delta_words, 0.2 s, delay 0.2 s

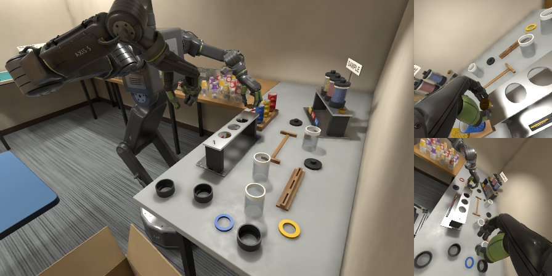R -75 210 525, -1 100 0, 80 0 60, 18, tips 15 30 124, 24 63 125, 6 63 125, -10 40 66, -21 39 60. L 180 400 922, 1 100 0, -81 1 59, 24, tips 15 -26 125, 24 -64 125, 6 -65 125, -10 -42 56, -22 -42 51. Base. Camera 573, -3 53 85, 100 6 0

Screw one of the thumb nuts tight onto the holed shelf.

R right 0 close 1t500500500i500500500m500500500r500500500l500500500 L down 12 near 1 tipaway 2 tipright 1 close 15t501492498i500503499m500506497r500500500l501500500 B500500500
